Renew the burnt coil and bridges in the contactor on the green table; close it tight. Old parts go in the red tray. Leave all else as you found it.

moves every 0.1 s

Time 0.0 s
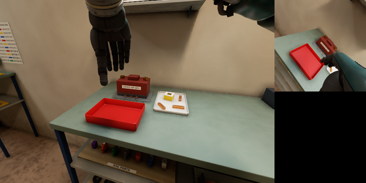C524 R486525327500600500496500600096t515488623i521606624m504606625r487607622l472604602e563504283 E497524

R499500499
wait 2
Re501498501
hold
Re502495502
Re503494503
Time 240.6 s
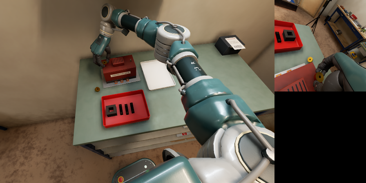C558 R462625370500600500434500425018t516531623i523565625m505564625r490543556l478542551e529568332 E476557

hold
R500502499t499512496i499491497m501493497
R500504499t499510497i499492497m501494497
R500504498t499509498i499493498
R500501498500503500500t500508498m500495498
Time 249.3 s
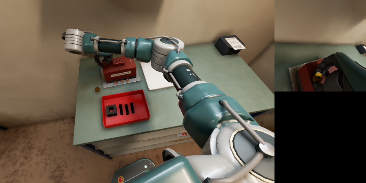C558 R461625370500600500559500581020t516530624i524564625m506564625r490543556l478542550e527577330 E476557

Rt500505499i499498500m500497499
Rt499502500i500499500m500499500
R500500499500494500500t499500500i500501500m500501500
R500500499500473500500t499499500i500502500m500502500
R500500499500452500500t499498500i500502500m500503500
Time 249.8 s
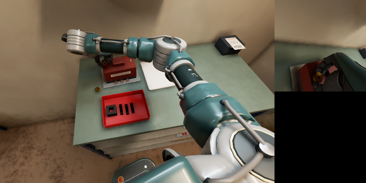C558 R461626370500600500545500589023t516528624i524565625m506565625r490543556l478542550e532577331 E476557

R501499499500442500500t500498500i500503500m500503500e552492503
R500499498500441500500t500494500i500506500m500506500r500499502l500499501
R499499498500442501500t500494500i500507500m500506500r500498504l500499503
R498499498500444501500t500495500i500505500r500497505l500498506e538492496
R498498499501450502500r500499506e526486498
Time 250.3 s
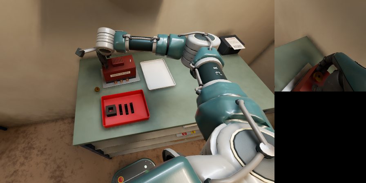C558 R461626370502600499446502584036t515522624i524573625m507573625r490541559l478540553e554573330 E476557

R499497499501456502500l500499502
R499498499500459501500r500500504l501500502
R499498499500460501500
R499498500500461501500r500500502
R499499499500460501500l500500502
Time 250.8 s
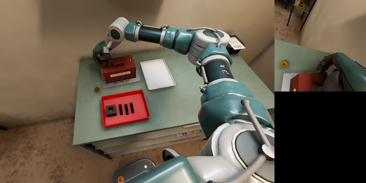C558 R461626370501600500405501531038t515521624i524573625m507573625r490540565l479540557e557571330 E476557

R498499498500457501500r500500501
R499499498501454501500e464516502
R499500498501451501500l500500501
R499501498500448500500
R499499498500453500500
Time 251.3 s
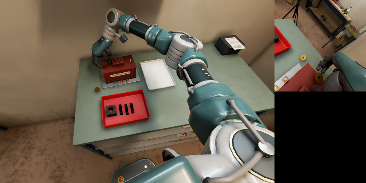C558 R461626370500600500418500443038t515521624i524573625m507573625r490540566l478539559e537576331 E476557

R499498497500472500500
R501498497501490500500
hold
hold
hold
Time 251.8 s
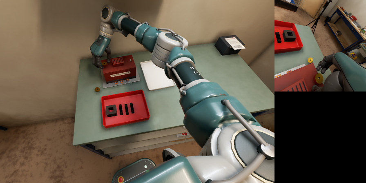C558 R461626370499600500435499424038t515521624i524573625m507573625r490540566l478539559e528574331 E476557

R498499499
R498499499
hold
hold
Rt500501500
R500500498501500499500t500507500i500494500m500494500
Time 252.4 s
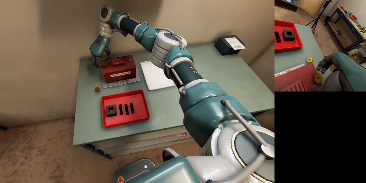C558 R461626370500600500435500424038t515521624i524573625m507573625r490540566l478539559e527574331 E476557

Rt500512500i500489500m500489500
Rt500511500i499489500m500489500
R500499498t500503499i499499500m500499500
R500499498500503500500t500505498i499501499m500501499r500500498l501500498
R500500498500521500500t501510497i499499499m499499498r500500497
